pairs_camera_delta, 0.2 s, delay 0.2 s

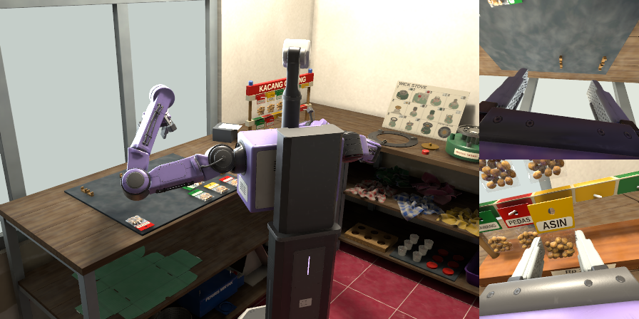R 257 -171 2405, -70 -9 71, 70 -26 66, 50. L -340 -87 1789, -31 65 69, -80 21 -56, 94. Base. Camera 1621, 1 -93 -37

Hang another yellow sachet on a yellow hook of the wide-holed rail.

R: position x=-14 y=+1 z=+16 rotation rx=+0.5 ry=+0.5 rz=+0.8 grip=-2 | L: position x=+0 y=+0 z=+0 | base forward=+0 left=+0 turn_left=+0.0
